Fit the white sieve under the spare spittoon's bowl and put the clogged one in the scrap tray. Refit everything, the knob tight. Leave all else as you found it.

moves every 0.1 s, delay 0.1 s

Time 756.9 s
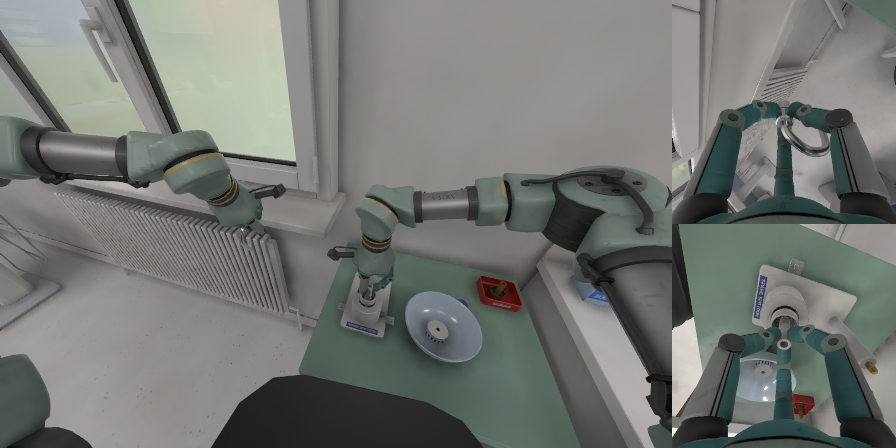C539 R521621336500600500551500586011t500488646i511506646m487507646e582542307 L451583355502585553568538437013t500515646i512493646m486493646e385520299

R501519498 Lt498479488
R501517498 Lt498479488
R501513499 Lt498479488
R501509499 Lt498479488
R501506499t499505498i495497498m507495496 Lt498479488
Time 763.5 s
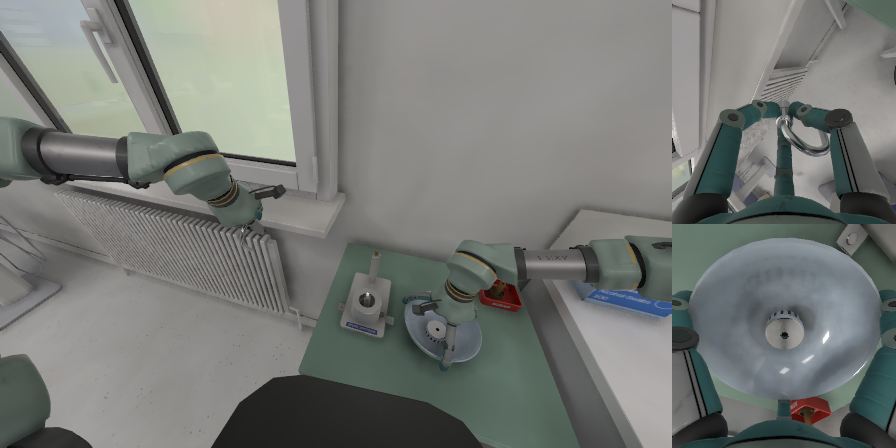C539 R565641320500600500526500596142t500406638i584549636m415549636e618551286 L451583355502585553568538437014t500515647i513493646m487493646e385521299

R500482499 Lt498479488
R497475500i452471512 Lt498479488
R492469501 Lt498479488
R484467504 Lt498479488
R475466508 Lt498479488
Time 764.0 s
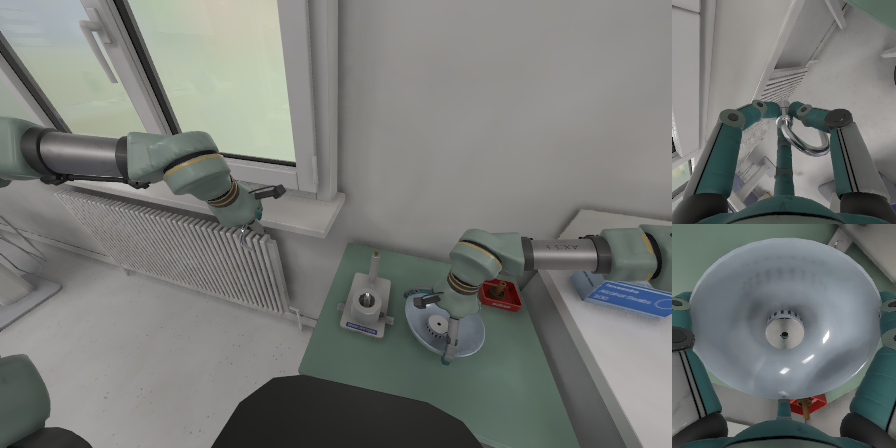C539 R564633321500600500526500596142t500407638i582549636m417548636e618546285 L451583355502585553568538437014t500515647i513493646m487493646e385521299

R467466511 Lt498479488
R462466513 Lt498479488
R458465513 Lt498479488
R457466513 Lt498479488
R457467513 Lt498479488
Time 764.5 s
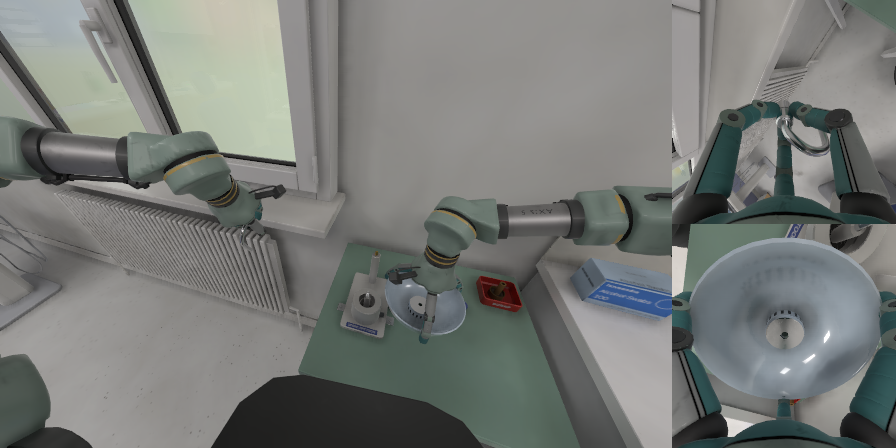C539 R549619326500600500526500596142t500407638i582549636m417548636e608538292 L451583355502585553568538437014t500515647i513493646m487493646e385521299

R456470513 Lt498479488
R455476513 Lt498479488
R454483514 Lt498479488
R458492513m550473512 Lt498479488
R465500511 Lt498479488
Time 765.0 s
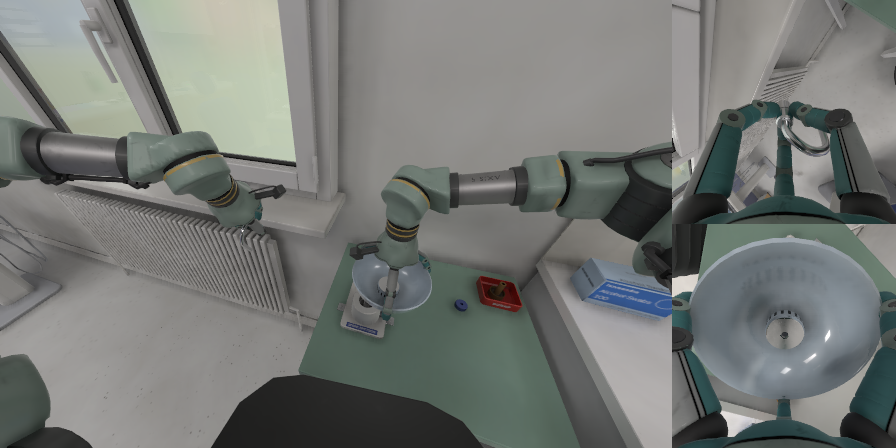C539 R529609333500600500526500596142t500407638i582549636m417548636e592532301 L451583355502585553568538437014t500515647i513493646m487493646e385521299

R476508507 Lt498479488
R486513504 Lt498479488
R495515501 Lt498479488
R499515499 Lt498479488
R501511498 Lt498479488
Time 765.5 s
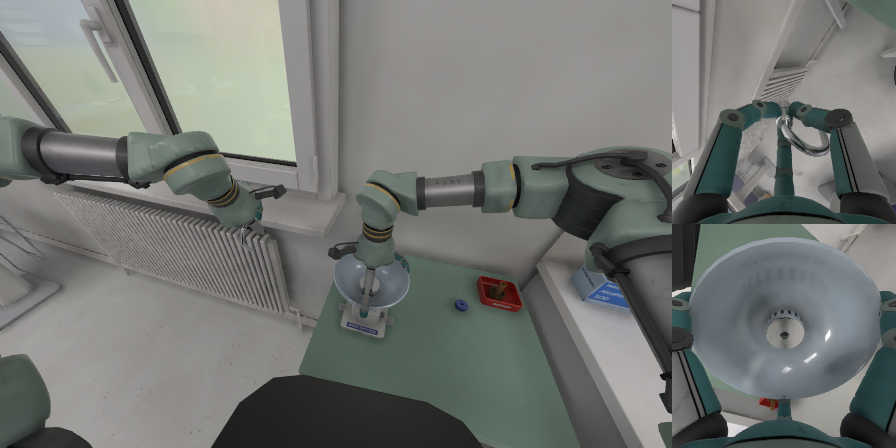C539 R521614336500600500526500596142t500407638i583548636m417548636e582535305 L451583355502585553568538437014t500515647i513493646m487493646e385521299

R500508498 Lt498479488
Lt498479488
R501500499 Lt498479488
Lt498478488i484511490
Lt498478488
Lt498479488m521517485
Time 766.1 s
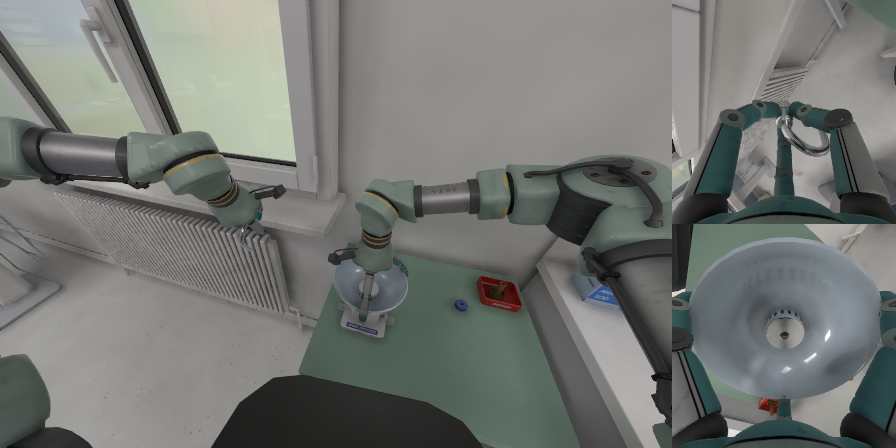C539 R521617336500600500526500596142t500407638i583548636m417548636e581538306 L451583355502585553568538437014t500515647i513493646m487493646e385521299

Lt498479488
Lt498479488
R500498498 Lt498479488m522517484
R500499498 Lt498479488
R500502497 Lt498479488
R501504497 Lt498479488
R501507497 Lt498479488
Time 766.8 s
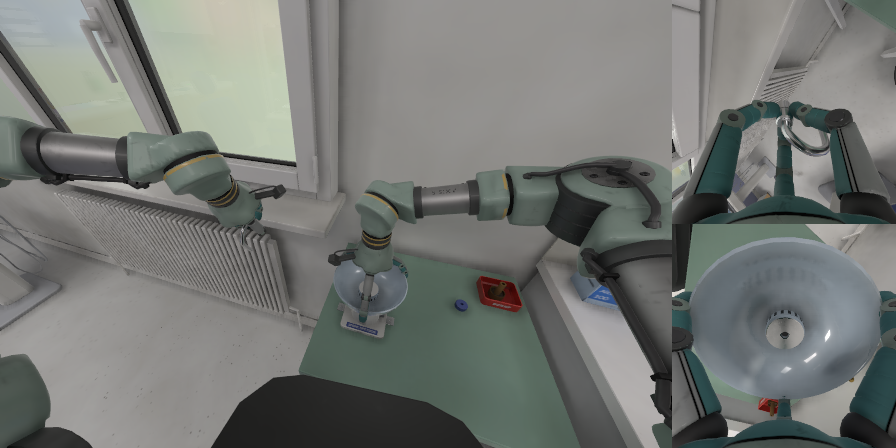C539 R520618336500600500526500596142t500407638i583548636m417548636e581538306 L451583355502585553568538437014t500515647i512493646m486493646e385521299

R501507498 Lt498479488
R501507498 Lt498479488
R501505499 Lt498479488
R501505499t500533510i451471512m550472512 Lt498479488
R501506499 Lt498479488i484512490
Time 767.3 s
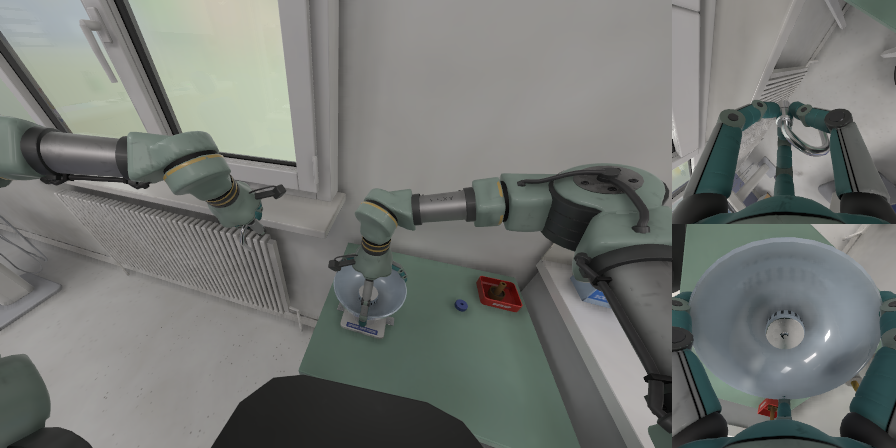C539 R520622335500600500526500596142t500407638i583548636m417548636e581541307 L451583355502585553568538437014t500515647i512493646m486493646e385521299

R501506498 Lt498479488
R501505498 Lt498479488
R500503498 Lt498478487
Lt498478487
Lt498479487
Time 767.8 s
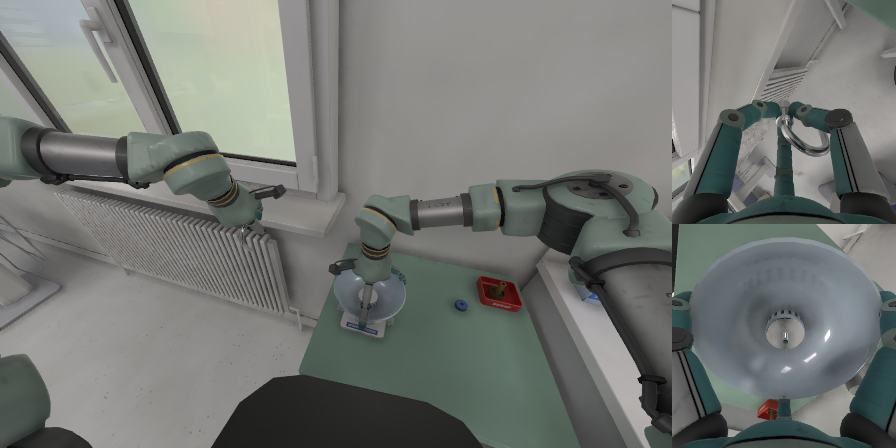C539 R521625335500600500526500596142t500407638i582548636m417548636e581543307 L451583355502585553568538437014t500515646i513493646m487493646e385521299

Lt498479488
Lt498479488m521517485
R501498499 Lt498479488
R501499499t500521508i468482512m533482512 Lt498479488m521517484
Rt500505503i493496505m507496505 Lt498479488m522517484
Rt500499499i501501500m499501500 Lt498479488
Rt500498498i502501499m498501499 Lt498479488
Rt500498497i502501499m498501499 Lt498479488
Rt500493495i504502498m496502498 Lt498479488i484512489
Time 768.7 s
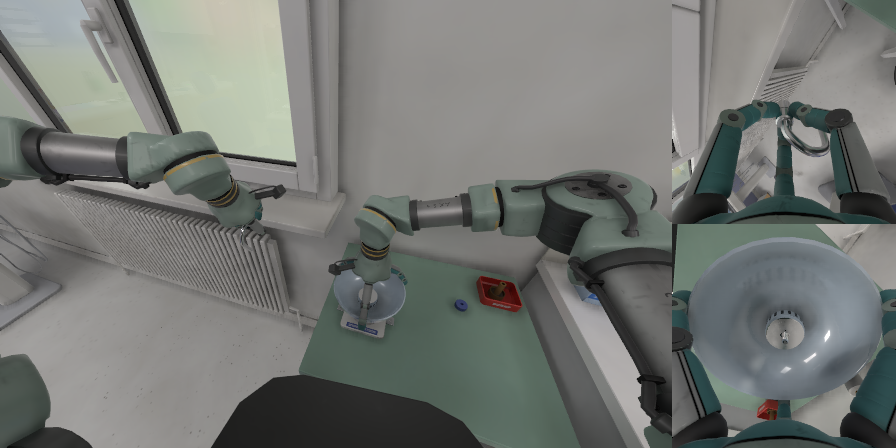C539 R521625336500600500526500596142t500404636i586550635m413550635e581543307 L451583355502585553568538437014t500515646i513493646m487493646e385521299

R501499498t500487490i509505494m492505494 Lt498479488
Rt500489493m493504495 Lt498479488
Lt498479488
Lt498479488
Lt498479488
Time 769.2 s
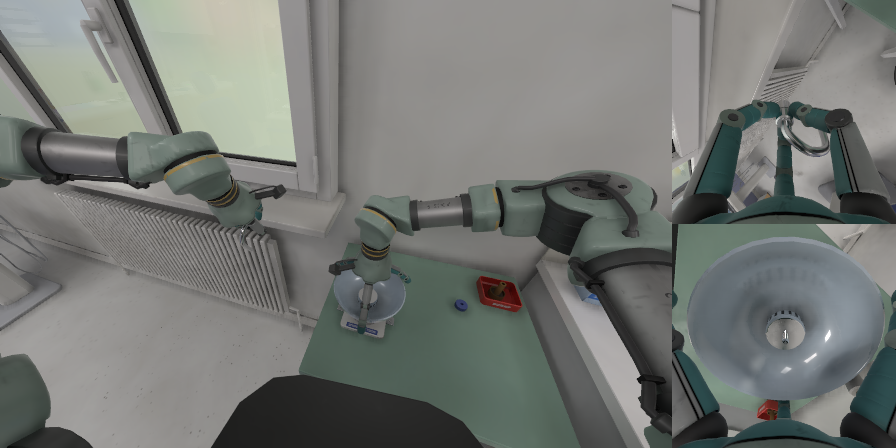C539 R521625335500600500526500596142t500391627i595556629m405555629e581543307 L451583355502585553568538437014t500515646i513493646m487493646e385521299

Lt498479488
R500498499 Lt498479488
R500494499 Lt498479488
R500488499 Lt498479488
R501479499 Lt498479488
R504472498 Lt498479488
R510467497502500499500 Lt498479488
R520467496505500499500t500506505i494496504m506497504 Lt498479488
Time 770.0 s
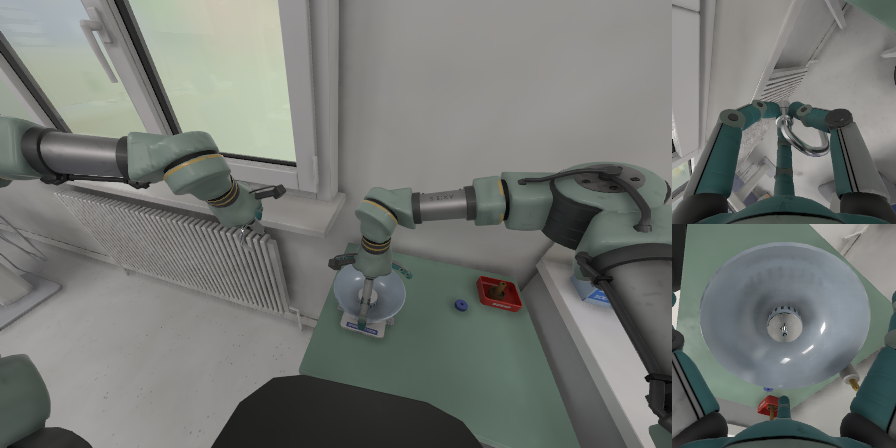C539 R521620335500600500526500596142t500391627i595556629m405555629e581539306 L451583355502585553568538437014t500515646i513493646m487493646e385521299

R534470494508499497500t500512510i489493508m512493508 Lt498479488
R546477493511498496500t500512510i489493509m511493509 Lt498479488
R556487492513498496500t500512509i490494508m510494508 Lt498479488
R560498491514498496500t500512508i490494508m511494509 Lt498479488
R561510491515499495500t500511507i488493508m512493508 Lt498479488
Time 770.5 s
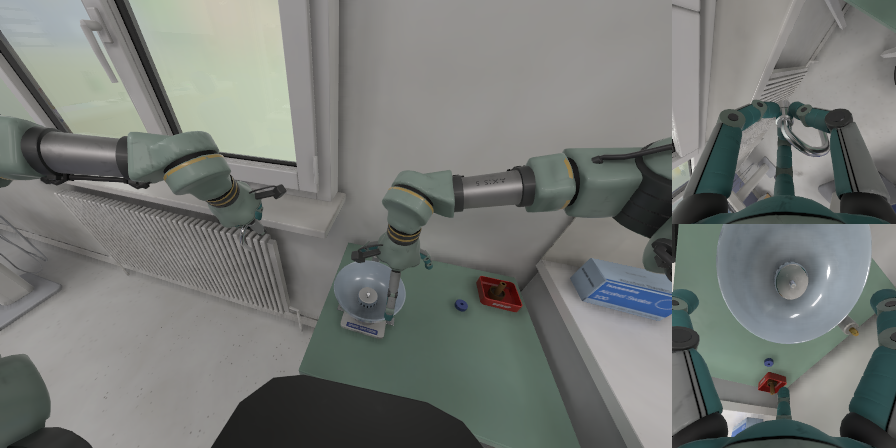C539 R535609334504599512524487596142t500404638i583548638m417548638e594529298 L451583355502585553568538437014t500515646i513493646m487493646e385521299

R560519491515499494500t500510506i489493506m512493506 Lt498479488
R560525491515498494500t500508504i489494504m512493504 Lt498479488
R560528491514498495500t500507502i491495502 Lt498479488
R560530491514498495500t500506501i488493501m511494501 Lt498479488
R558529491514499495500t500506500i489494500m510494500 Lt498479488
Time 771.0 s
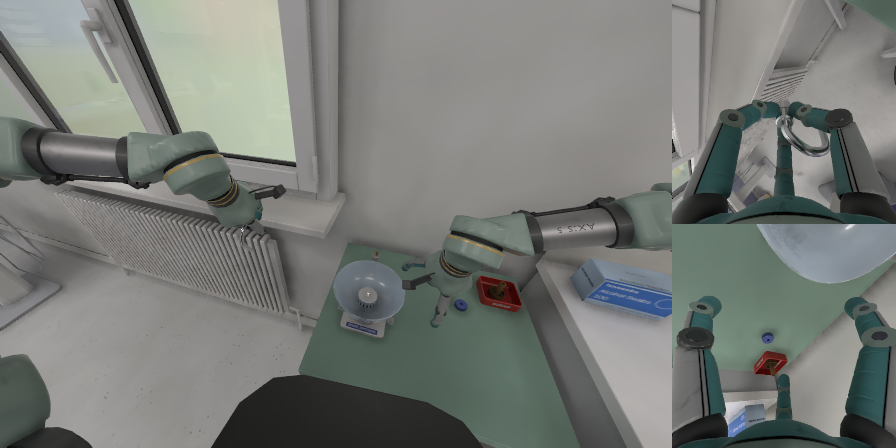C539 R562616331511593534520464591140t500420647i567539646m434538647e614532285 L451583355502585553568538437014t500515646i513493646m487493646e385521299

R554527492513499495500t500507500i490494500m509495500 Lt498479488
R547523493512499495500t500509500i490494500m509495500e532532467 Lt498479488
R535517495509499496500t500509500i490494500m509495500e527531471 Lt498479488
R523511496506500497500t500509500i490494500m509495500 Lt498479488
R511504498t500508499i496498500m508495499 Lt498479488
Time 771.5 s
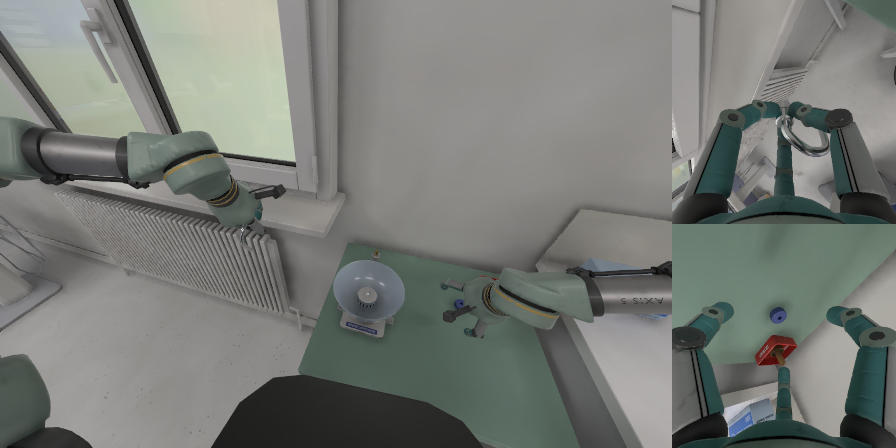C539 R584628329516585551515447583108t500433647i551529647m448530647e629544271 L451583355502585553568538437014t500515646i513493646m487493646e385521299

R504501499t500509499i496498500m503498499 Lt498479488
Rt500509500m503498500 Lt498479488
Rt500503500i498499500m502499500 Lt498479488
Rt500509500i484490498m517490498 Lt498479488
Rt500503500i499499500m501500500 Lt498479488
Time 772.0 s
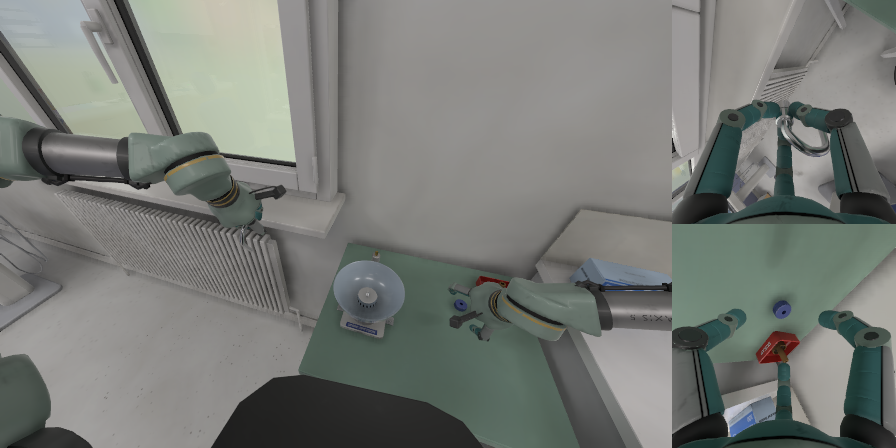C539 R587630329517583553515445582089t500445647i544526647m456525647e631547268 L451583355502585553568538437014t500515646i513493646m487493646e385521299

R500500500499500501500t500510500i495497500m504498500 Lt498479488
R501501502497500501500t500512500i493496501m507496501 Lt498479488
R502504505493500502500t500512500i490494500m510494500 Lt498479488
R503507509488499503500t500512500i491495500m510494500 Lt498479488
R504511513484500505500t500505500m504497500 Lt498479488
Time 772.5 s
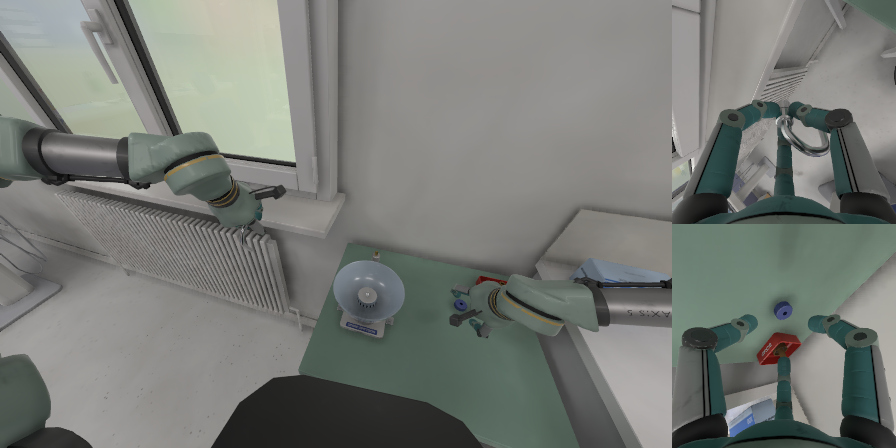C539 R587630330516585550515448584060t500460647i532518647m468519647e631547269 L451583355502585553568538437014t500515646i513493646m487493646e385521299

R505513516481500507500t500505500m503498500 Lt498479489
R505515518479500507500t500506499i492496498m507496498 Lt498479489
R506515519478500507500t500511497i486492495m513492495 Lt498479489
R505515517480500507500t500503499i497498499m503499499 Lt498479488
R504515514482500507500t500498501i505503502m495503502 Lt498479488
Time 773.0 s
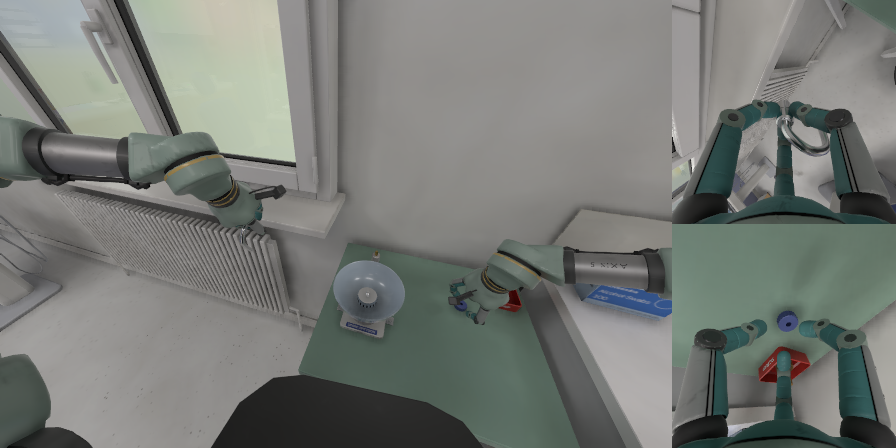C539 R590637336509597524518475595037t500471646i522513645m478512645e626546276 L451583355502585553568538437014t500515647i513493646m487493646e385521299

R502516510486500505500 Lt498479488
R501516506490500504500 Lt498479488
R500516502493500502500 Lt498479488
R500515499495500502500t500499500 Lt498479488
R500512499497500501500t500505500i495497500m504498500 Lt498479488
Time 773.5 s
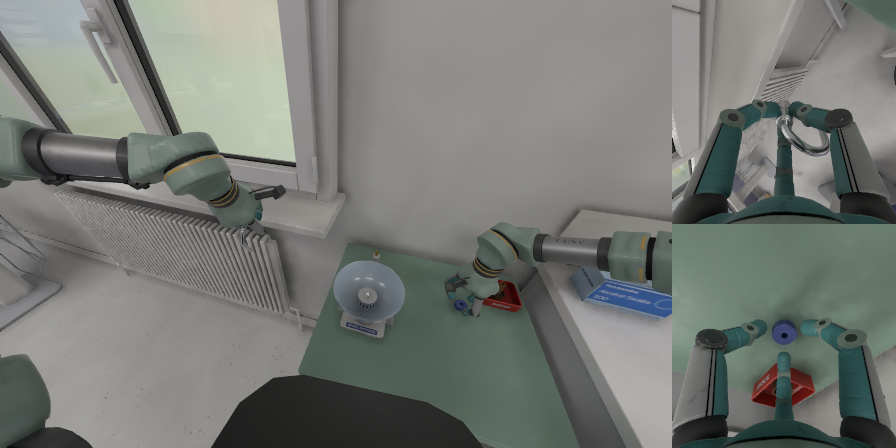C539 R591645340501600503520496598045t500470647i526515647m474515647e620551284 L451583355502585553568538437014t500515647i513493646m487493646e385521299

R501508499 Lt498479488
R500504499499500500500t500505500m504497500 Lt498479488
Rt500505500i495497500m504497500 Lt498479488
Rt500505500i495497500m504497500 Lt498479488
Rt500505500i495497500m505498500 Lt498479488
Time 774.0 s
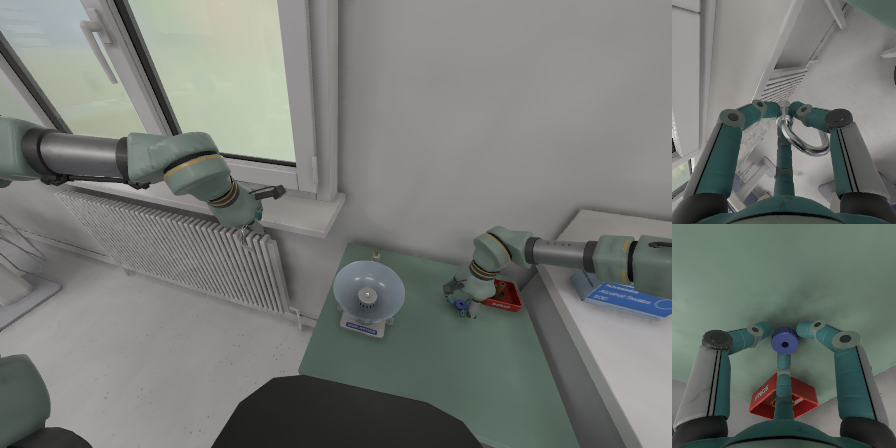C539 R590649340500600500520500598033t500476647i521512647m478512647e618554286 L451583355502585553568538437014t500515647i513493646m487493646e385521299

Rt500505500i495497500m505498500 Lt498479488i484511490
Rt500503499i495497498m504498498 Lt498479488
R500497499t500508496i488493494m511493494 Lt498479488
R500494499t500513493i482489489m518489490 Lt498479488
R500486499t500515492i481489488m520489489 Lt498479488
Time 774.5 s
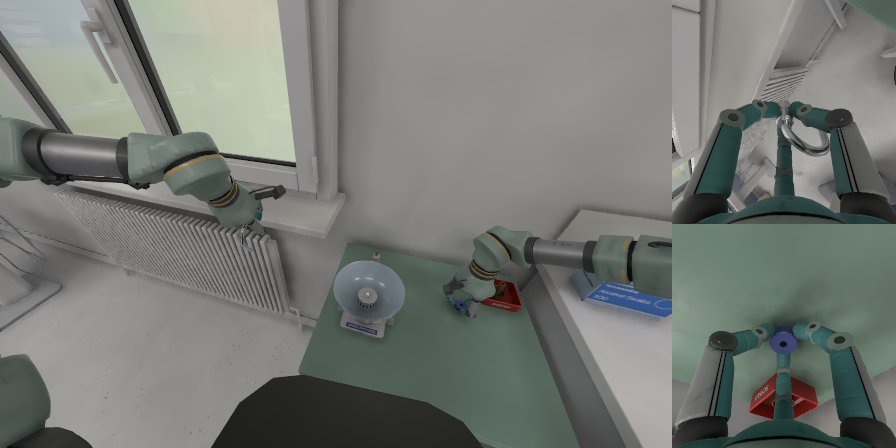C539 R590648340500600500520500598026t500480646i517510647m481510646e618554286 L451583355502585553568538437014t500515647i513493646m487493646e385521299

R499478498t500514493i482490489 Lt498479488
R493470498 Lt498479488
R483465498500499500500i483490490 Lt498479488
R470463497500497500500 Lt498479488
R458463496500496500500 Lt498479488
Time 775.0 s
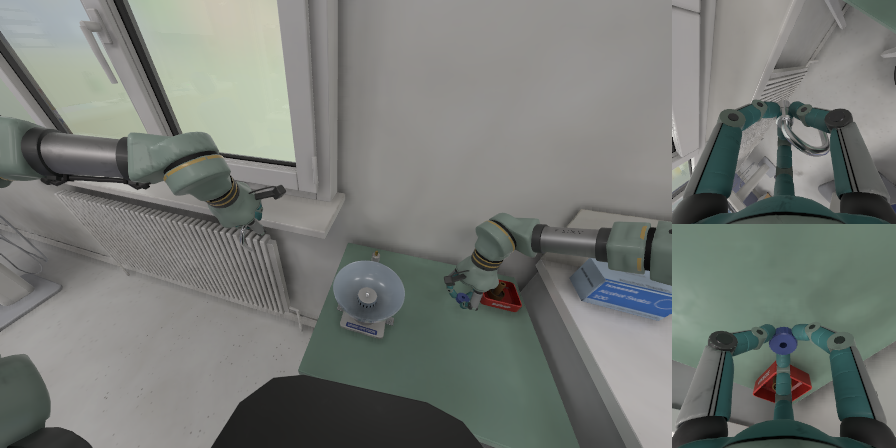C539 R587638340500600500519500598024t500480646i516509646m481510646e618548285 L451583355502585553568538437014t500515647i513493646m487493646e385521299

R449463496500495500500 Lt498479488
R444463496500495500500 Lt498479488
R443463495500494500500 Lt498479488
R443463494500495500500 Lt498479488
R442464494500495500500 Lt498479488
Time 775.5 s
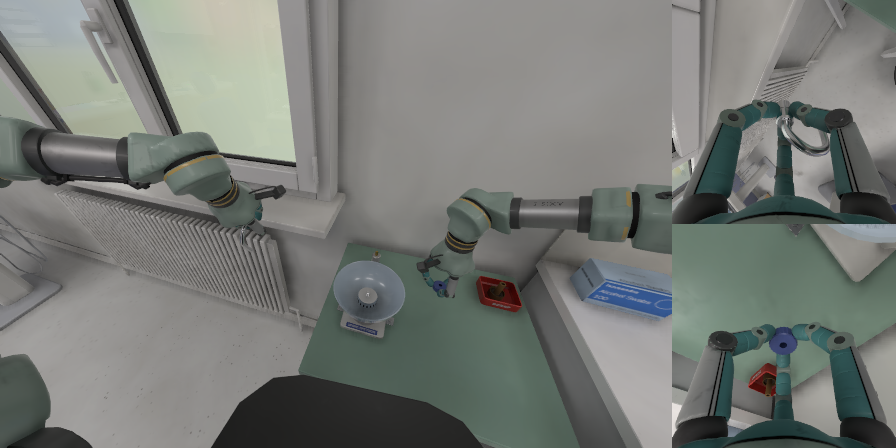C539 R565622339500600500511500599024t500480646i516509646m481510646e611538290 L451583355502585553568538437014t500515647i513493646m487493646e385521299

R442466494500495500500 Lt498479488
R441472495500494500500 Lt498479488
R439479495500494501500 Lt498479488
R440490494499494501500 Lt498479488
R442500495500495501500 Lt498479488
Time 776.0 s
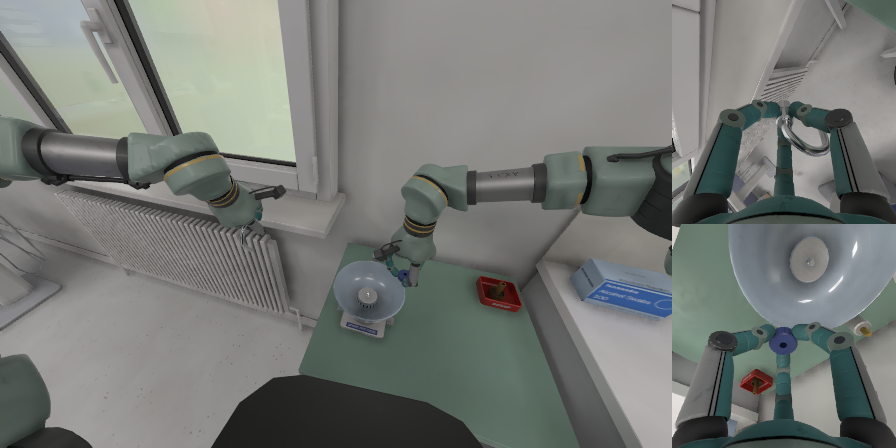C539 R539610337500600500503500600024t500480646i516509646m481510646e595529298 L451583355502585553568538437014t500515647i513493646m487493646e385521299

R451508495500496500500t500513494i483491491 Lt498479488
R463514496500497500500 Lt498479488
R478516497 Lt498479488
R490517498500499501500 Lt498479488
R498515498 Lt498479488
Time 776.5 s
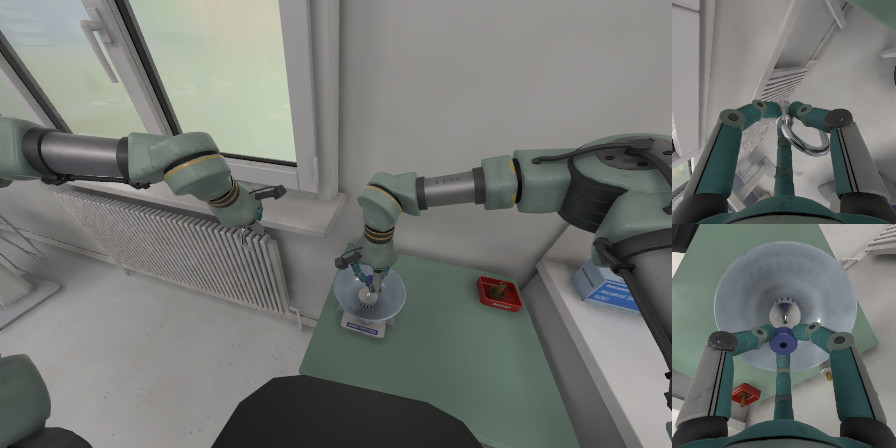C539 R521615336501600500498501600024t500480646i516510646m481510646e581532305 L451583355502585553568538437014t500515647i513493646m487493646e386521299

R500511499 Lt498479488
R501507498 Lt498479488
Lt498479488
Lt498479488
Lt498479488
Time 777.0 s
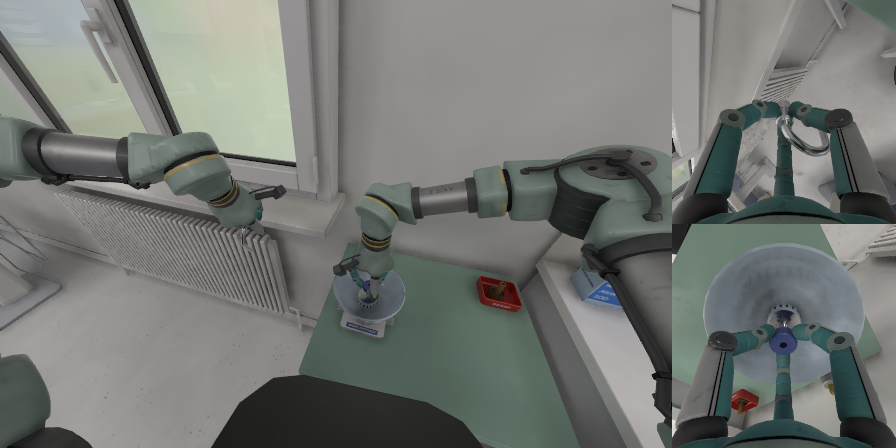C539 R520619336500600500498500600024t500480646i516510646m481510646e580535306 L451583355502585553568538437014t500515647i513493646m487493646e385521299

Lt498479488
Lt498479488
Lt498479488
Lt498479488
R500499499 Lt498479488
R500501499 Lt498479488
R500503499 Lt498479488
R501505499 Lt498479488
R501506499 Lt498479488
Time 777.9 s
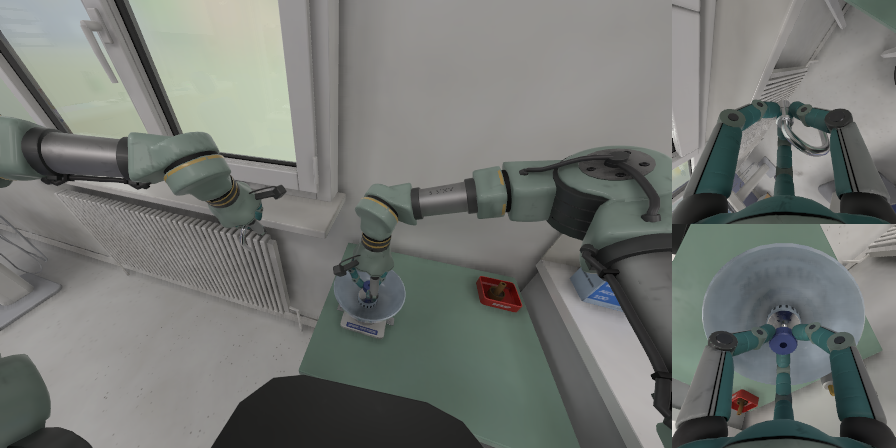C539 R520620336500600500498500600024t500480646i516510646m481510646e580536306 L451583355502585553568538437014t500515647i513493646m487493646e385521299

R501508499 Lt498479488
R501508499 Lt498479488
R501508499 Lt498479488
R501506499 Lt498479488
R501505498 Lt498479488
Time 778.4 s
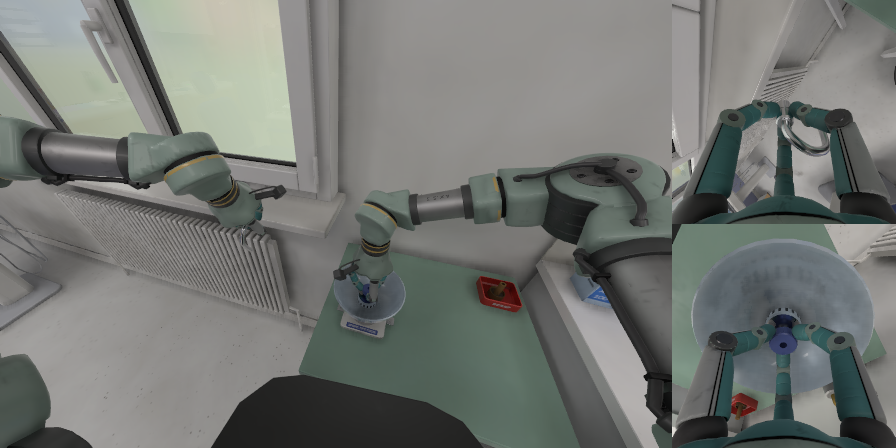C539 R520624336500600500498500600024t500480646i516510646m481510646e579538307 L451583355502585553568538437014t500515647i513493646m487493646e385521299

Lt498479488
Lt498479488
Lt498479488
Lt498479488
Lt498479488
R501501499500503500500 Lt498479488
R501501499500521500500 Lt498479488
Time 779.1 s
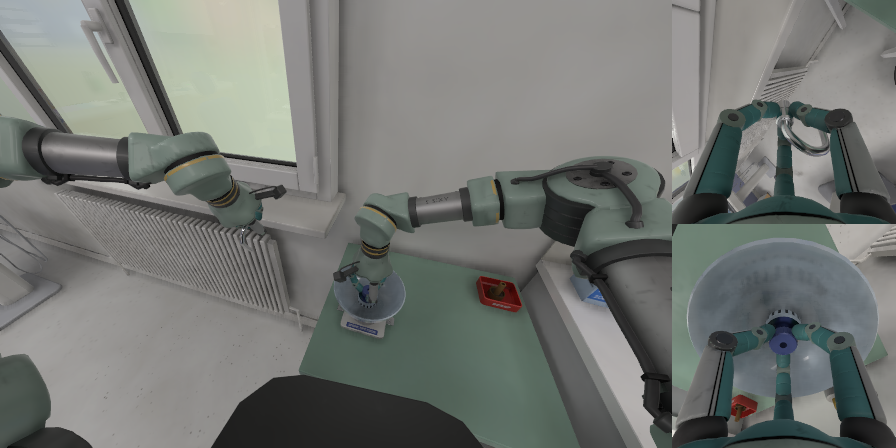C539 R520625336500600500498500600024t500480646i517509646m481510646e579539307 L451583355502585553568538437014t500515647i513493646m487493646e385521299

R501501499500543500500 Lt498479488
R501501499500559500500t499513494i482492491m520490489 Lt498479488
R501501499500565500500e500506501 Lt498479488
R501501499500566500500 Lt498478488
R501500499500566500500 Lt498478488
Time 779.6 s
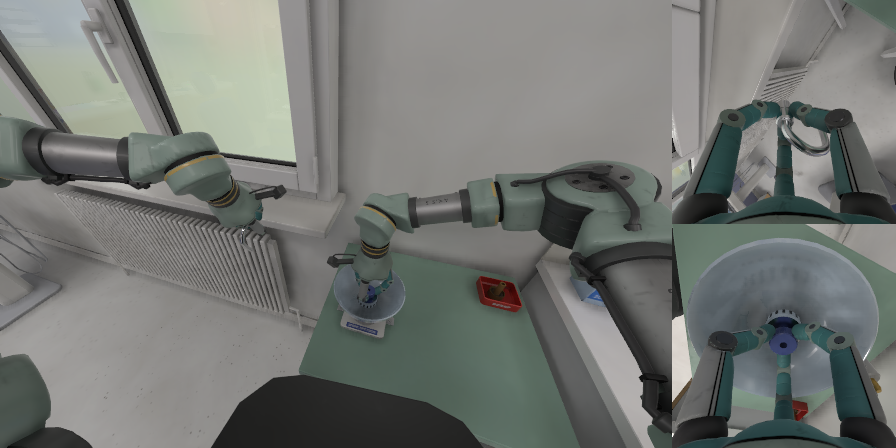C539 R520625336500600500554500584024t500481646i517509646m481511646e580540307 L451583355502585553568538437014t500515647i513493646m487493646e385521299

R501500499500566500500 Lt498479488
R501500499500566500500 Lt498479488
R501500499500566500500 Lt498479488
R501500498500566500500 Lt498478488
R501500498500566500500 Lt498478488
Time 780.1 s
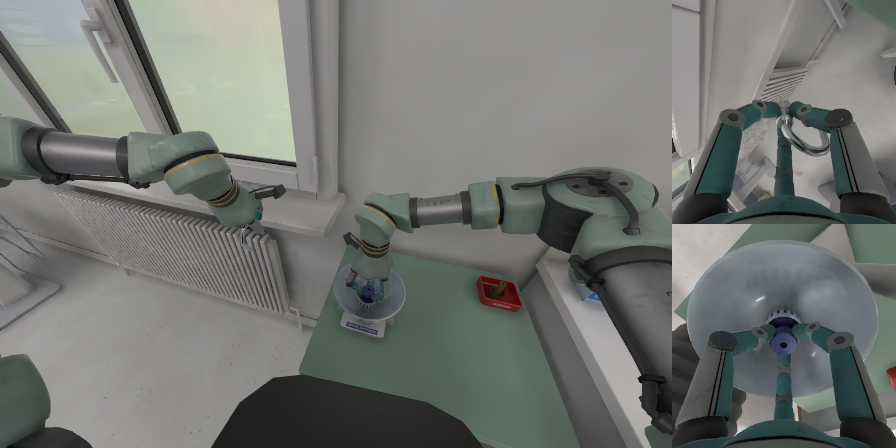C539 R521624336500600500600500502024t500481646i517509646m481511646e581543307 L451583355502585553568538437014t500515647i513493646m487493646e385521299

R501500498500566500500 Lt498479488
R501500498500567500500t499513494i481493490m519488489 Lt498479488
R501500498500567500500 Lt498479488
R500500498500566500500 Lt498478488
R500500498500566500500 Lt498478488
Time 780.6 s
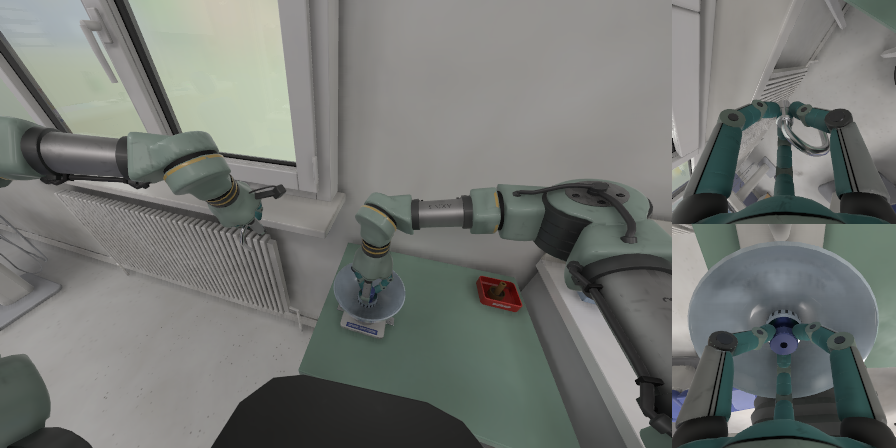C539 R521625336500600500557500418024t500481646i517510646m481511646e582547307 L451583355502585553568538437014t500515647i513493646m487493646e385521299

R500500498500566500500 Lt498479488
R500500498500566500500 Lt498479488
R500500498500566500500 Lt498478488
R499500498500566500500 Lt498478488
R499500498500567500500 Lt498478488
